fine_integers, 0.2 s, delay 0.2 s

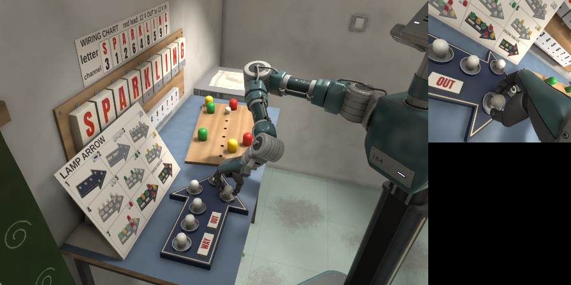R 450 -256 63, 1 0 -100, 57 -82 0, 33, tips 14 23 124, 24 72 126, 6 72 125, -10 42 58, -22 41 53. Base. Camera 840 417 758, -37 -75 -55, -90 43 3
44997,-25614,6327,-29975,-9402,-109,3349,1402,2336,12401,2361,7171,12572,638,7199,12514,-1036,4179,5838,-2200,4072,5311,0,0,0

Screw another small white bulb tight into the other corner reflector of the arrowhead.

44683,-25764,6477,-23269,-21169,-105,3532,1433,2203,12397,2412,7156,12571,637,7305,12542,-937,3944,6436,-2100,3972,5811,-8,-5,-3
